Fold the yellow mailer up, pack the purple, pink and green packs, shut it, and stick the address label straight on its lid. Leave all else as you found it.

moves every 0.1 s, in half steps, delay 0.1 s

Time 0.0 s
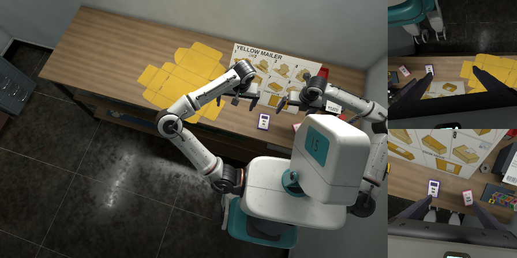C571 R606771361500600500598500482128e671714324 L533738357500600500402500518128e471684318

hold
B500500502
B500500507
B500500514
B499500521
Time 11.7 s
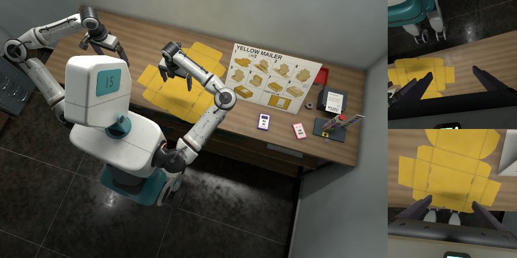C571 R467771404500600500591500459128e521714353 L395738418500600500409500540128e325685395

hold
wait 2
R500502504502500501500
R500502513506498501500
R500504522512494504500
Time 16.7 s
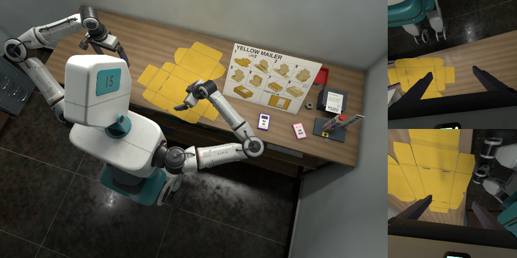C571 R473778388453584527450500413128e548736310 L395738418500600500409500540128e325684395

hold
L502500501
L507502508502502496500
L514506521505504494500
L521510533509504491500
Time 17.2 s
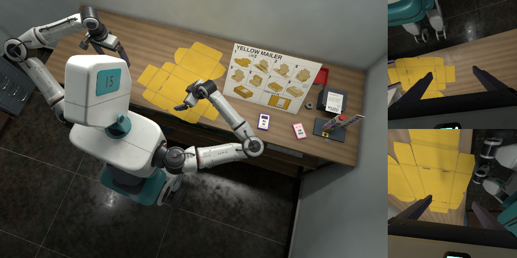C571 R473778388453584527450500413128e548736310 L397739420503600502409502542128e325685395

L529512544512506486500
L539514556515510483500
L545514570521512481500
L550512582525514477500e498534521
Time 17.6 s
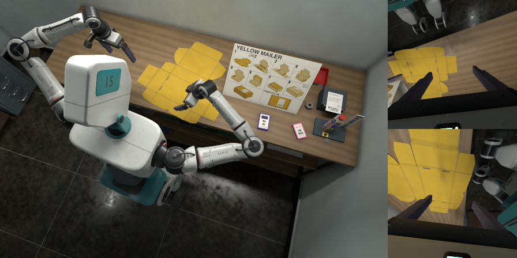C571 R473778388453584527450500413128e547736310 L405742432514598512413506548128e325688399

L553510593529516474500
L556506601535518475500
L557500608541520474500
L555494616547522475500e491548522
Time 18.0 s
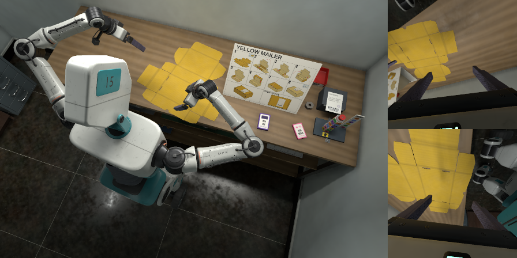C571 R473778388453584527450500413128e547737310 L417743453535588532422508562128e325696403

L549488620552524477500e491554522
L543480617557526480500e488554519
L536472613563526483500e487554516
L528466607567528487500e485556512
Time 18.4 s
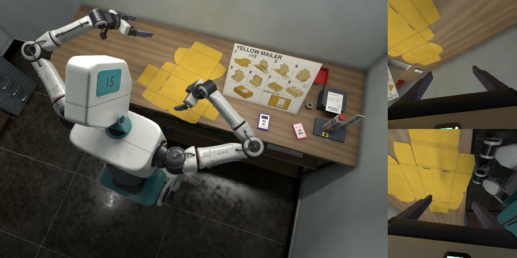C571 R473778388453584527450500413128e547737310 L426739479554564555435490575128e323707408

L521464594573530493500e486560511
L514460577580530498500e482556504
L510460555585530505500e483556502
L509462534588532512500e486556502
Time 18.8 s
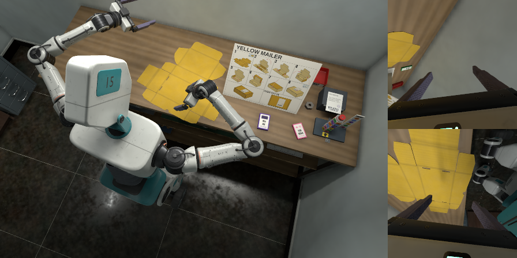C571 R473778388453584527450500413128e547737310 L430731495569528567453447570128e320719410

L512468511591534520500e488554501
L515472488595534526500e491548500
L518478469595532529500e492540498
L519490454594532531500e496536500
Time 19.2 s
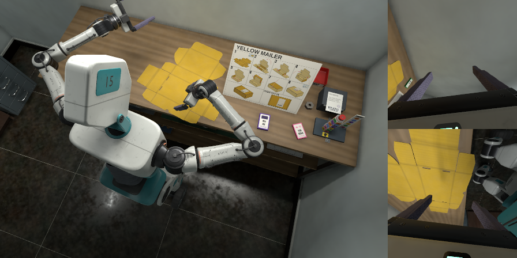C571 R473779388453584527450500413128e548737310 L433726494583498556481405525128e318728409

Re499502502 L522502444594534532500e500536500
L519514440591532533500e504530502
Re501504498 L516528438586530533500e504528502
L511538440582530533500e507524504
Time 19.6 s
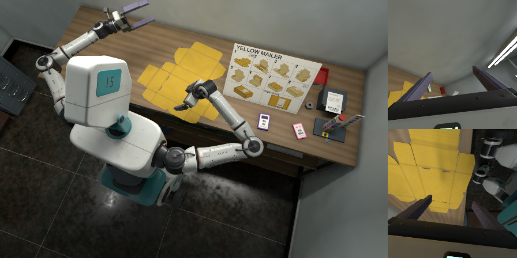C571 R473779388453584527450500413128e547737311 L437729481595491529504409459128e318735410

L502550447577528533500e504526500
L496562455571528532500e506524501
L490570463564526533500e509520505
L483574471558526532500e509516505
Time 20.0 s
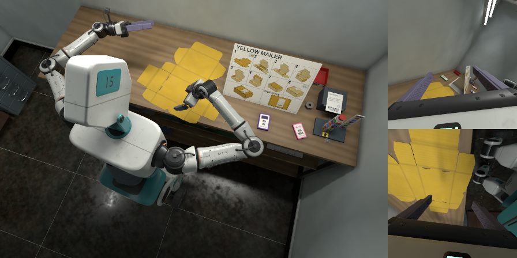C571 R473779388453584527450500413128e547737310 L436741471600506508509446417128e320740410

L477576479552524531500e506518501
L472576484543522529500e504516500
L470574489537520528500e504514500
L468570492532518525500e503512499
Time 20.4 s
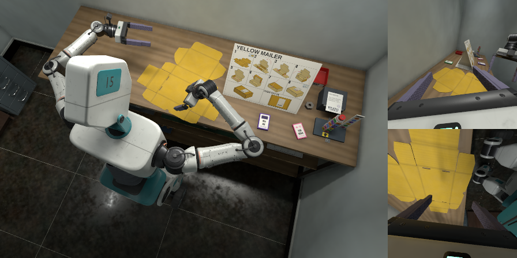C571 R473778388453584527450500413128e547737310 L431758467596527497502479402128e321744410

L469562495527518523500e504510500
L470552498521514520500e505508503
L474546498516512517500e503508499
L479534498513510514500e503508499
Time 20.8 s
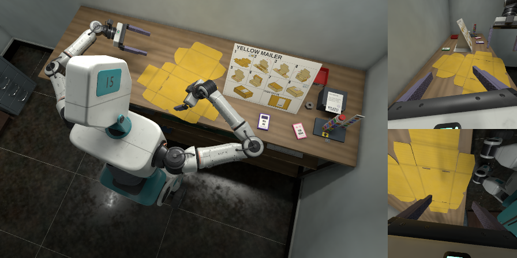C571 R473778388453584527450500413128e547737310 L424770467590542492493496400128e321746410

L485524499509506509500
L489514499504504506500
L494506499503502504500
hold
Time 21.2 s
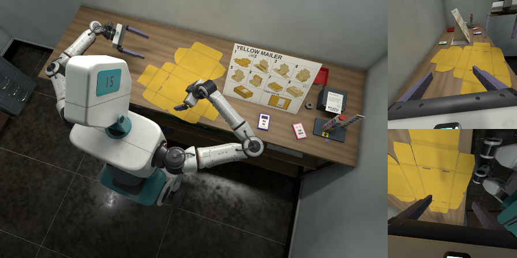C571 R473778388453584527450500413128e547737310 L422773466588547491489500401128e321746410

hold
R499542502500500500460 L511532519498500499460
R498584504502500501460 L520562535498500499460
R498602504500500500460 L525580538500500500460
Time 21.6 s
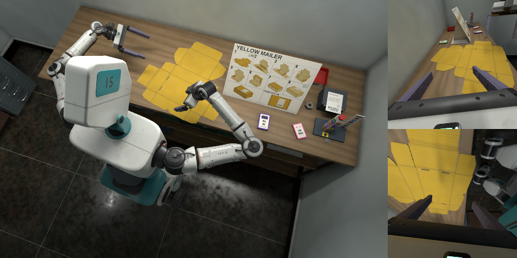C571 R472787389453584527450500413128e547740310 L424780470588547490489500401127e326749412

R500592500500500500500e497528492 L524578532500498500460
R500556500500500500460e500512496 L524578528500498500460
R503520499500500500479e500506496 L523576525500500500460
Re501498498 L514548516499500502460
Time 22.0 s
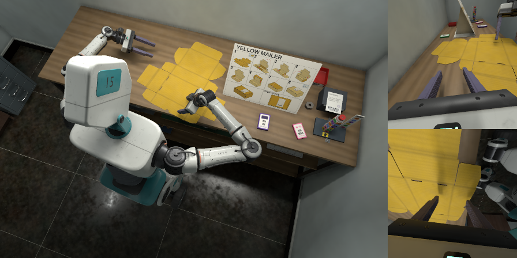C571 R472800389452584527450500413084e547745309 L429797477588546490489499401047e339756415

R500498500 L506514505501498503460
L500500500502498501473
hold
hold
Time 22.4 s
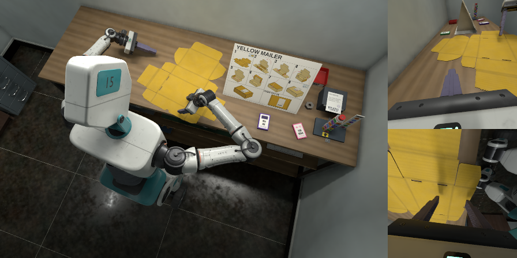C571 R472800389453584527450500413084e547744309 L429799477588547491490500401000e340757415

hold
R502520501500508500500
R503540504500512500500
R503540504500508500500
R501528503
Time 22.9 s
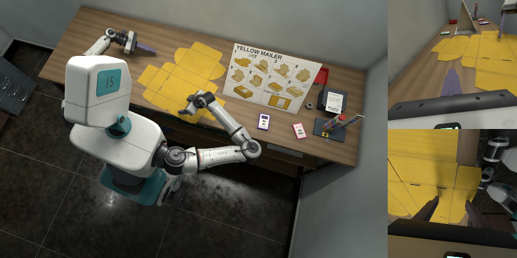C571 R473805389454584529446500416084e547746308 L429799477588547491490500401000e340757415

R501518498500502500500
R497518496
R479516489498496499500 L504510500
R459516479498492499500 L508514497
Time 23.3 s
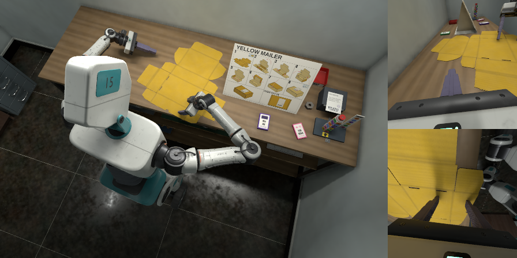C571 R473806390454583531445500416084e547746308 L429799477588547491490500401000e340757415

R444518473498488499500 L510516498
R442518472499488497500 L508516497
R441518470499488497500 L508518497
R447518473498488499500 L508516497
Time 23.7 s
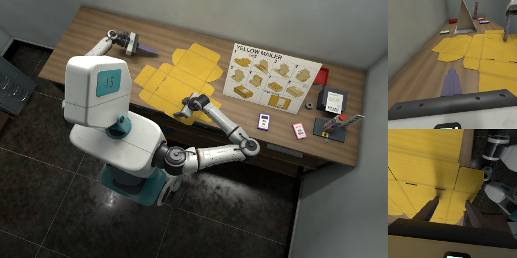C571 R463806386452583526452500412083e545748313 L431803476588547491490500401000e342759415

R464518479 L505510498
hold
hold
R491516491
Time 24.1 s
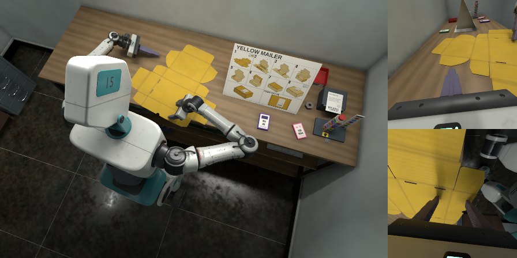C571 R458806383451583525456501410084e545749314 L432804476588547491490500401000e342759415

R491516491498498499500 L504500502
R490514493505502496500 L520500506
R490512493511506492500 L535500511
R490510493514508491500 L529500510
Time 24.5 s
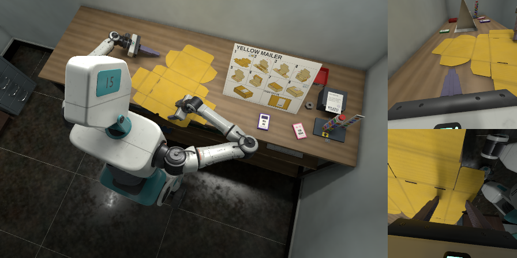C571 R457806383453584529454505411084e545749314 L435804477588547491490500401000e346759416

R489508495516508490500
R491506495523506487500
R493504496528504485500
R495504497518502491500 L506500496
